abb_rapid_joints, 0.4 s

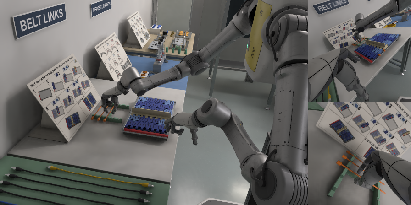R joints 34 17 -46 68 7 -54 53, 720 -134 29, 0 0 -100, 100 0 0, 6, tips 16 35 134, 17 66 136, 7 47 80, -11 44 71. L joints 3 51 -70 136 -15 -56 71, 333 106 125, 0 -26 -97, -93 36 -10, 104, tips 9 10 133, 26 -110 135, 7 -113 135, -11 -44 71. Torso joints 940. Base. Camera 330 960 729, 13 -87 -48, -98 -18 6
T_ROB_R: MoveAbsJ [33.6,17.4,-46.3,67.8,7.5,-54.5,52.5], vmax, fine, tool0;
T_ROB_R: g_MoveTo 5.6;
T_ROB_R: Set_thumb [16.0,34.7,134.0];
T_ROB_R: Set_index [17.0,66.2,135.9];
T_ROB_R: Set_middle [6.7,46.9,80.0];
T_ROB_R: Set_ring [-10.8,43.6,70.9];
T_ROB_L: MoveAbsJ [2.7,51.1,-69.9,136.4,-15.3,-55.6,71.1], vmax, fine, tool0;
T_ROB_L: g_MoveTo 103.7;
T_ROB_L: Set_thumb [8.7,10.3,132.9];
T_ROB_L: Set_index [25.5,-110.5,135.5];
T_ROB_L: Set_middle [7.2,-112.7,135.3];
T_ROB_L: Set_ring [-10.9,-43.6,71.1];
Set_torso [940.3];
Set_base [0.0,0.0,0.0];

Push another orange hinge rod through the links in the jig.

T_ROB_R: MoveAbsJ [33.6,17.3,-46.3,67.4,7.3,-54.1,52.6], vmax, fine, tool0;
T_ROB_R: g_MoveTo 3.2;
T_ROB_R: Set_thumb [16.0,36.7,134.0];
T_ROB_R: Set_index [17.0,61.2,134.9];
T_ROB_R: Set_middle [6.7,46.8,80.0];
T_ROB_R: Set_ring [-10.9,43.5,71.0];
T_ROB_L: Set_thumb [9.1,10.6,133.3];
T_ROB_L: Set_index [25.7,-112.6,135.3];
T_ROB_L: Set_middle [7.2,-112.9,135.3];
T_ROB_L: Set_ring [-10.8,-43.5,71.0];
Set_base [-0.2,0.2,0.0];
